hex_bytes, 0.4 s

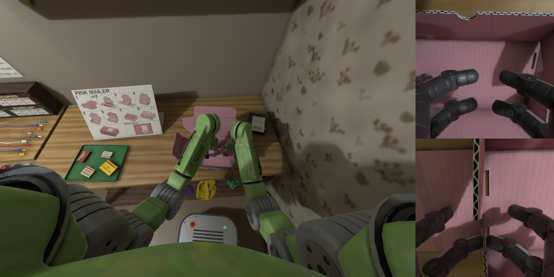R 142 747 383, 1 99 11, -100 0 9, 61, tips 19 -43 147, 18 34 147, -18 7 140, -18 -7 140. L 2 693 358, 0 100 4, -100 0 9, 21, tips 18 22 138, 18 -15 138, -18 -16 138, -18 16 134. Base. Camera 781, 0 84 54, 100 0 0

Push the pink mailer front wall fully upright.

8038007FE8008008008448008008008008008008008008008008008008A87D97E07FF7D67FA85F8008057F3800800800800800800800800800800800800
